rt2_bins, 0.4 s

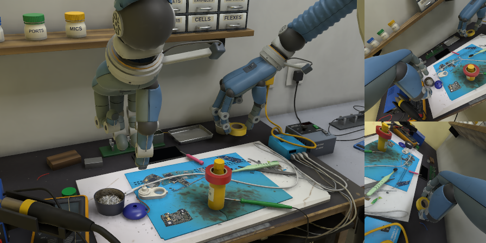R 798 -49 66, 10 0 -100, 21 98 2, 53, tips 26 34 198, 42 112 200, 11 113 200, -18 66 95. L 515 387 212, 0 0 -100, -100 0 0, 56, tips 26 -34 198, 42 -116 200, 11 -116 200, -19 -65 106. Camera -136 594 584, 82 -39 -42, -42 -91 3

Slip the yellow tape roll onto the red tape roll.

0 128 128 129 128 128 128 193 128 128 128 128 128 128 128 128 128 128 130 126 128 128 128 128 128 128 161 128 128 128 128 128 128 128 128 128 128 128 128
